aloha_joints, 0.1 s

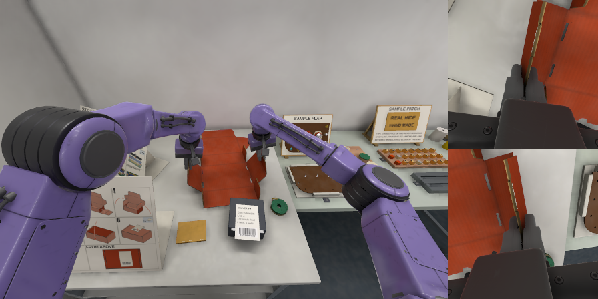R joints 86 25 99 67 -67 -118 73, 638 -175 118, 11 -15 -98, 11 -98 16, 7. L joints 132 -13 12 74 4 -66 49, 599 123 118, 8 17 -98, 12 -98 -16, 7. Torso joints 717. Base. Head -2 42. Camera 134 -3 620, 74 -3 -67, -4 -100 0
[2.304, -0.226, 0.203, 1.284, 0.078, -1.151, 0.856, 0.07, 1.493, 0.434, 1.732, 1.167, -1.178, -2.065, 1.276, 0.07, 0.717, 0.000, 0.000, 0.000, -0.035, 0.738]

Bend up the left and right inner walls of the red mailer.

[2.301, -0.222, 0.205, 1.281, 0.081, -1.153, 0.856, 0.00, 1.492, 0.430, 1.732, 1.163, -1.180, -2.062, 1.266, 0.00, 0.717, 0.000, 0.000, 0.000, -0.035, 0.738]
